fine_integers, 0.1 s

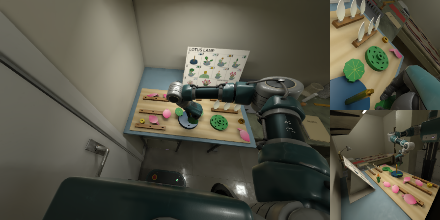R 445 -113 127, -12 -4 -99, 9 -100 3, 3, tips 16 34 124, 16 59 126, 7 45 63, -11 43 56, -22 42 51. Base. Head 7 58. Camera 123 6 684, 53 6 -85, 11 -99 0
44469,-11323,12703,30982,1340,-1838,342,1583,3374,12419,1558,5936,12567,665,4497,6308,-1052,4278,5630,-2190,4177,5128,0,0,0,1142,10079

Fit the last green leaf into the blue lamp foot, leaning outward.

43536,-11273,8410,30910,248,-2733,0,1684,4613,12016,1774,4593,12089,658,4479,6352,-1025,4265,5646,-2147,4174,5173,14,0,1,1142,10079
